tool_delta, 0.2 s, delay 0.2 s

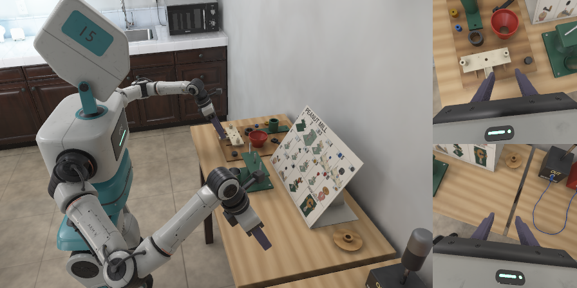R 99 744 640, 39 91 17, 40 0 -92, 60. L 0 846 1354, 43 90 -7, 10 -12 -99, 58. Base. Camera 924, -2 56 83, 100 3 0

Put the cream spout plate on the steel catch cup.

L503460506515501497500
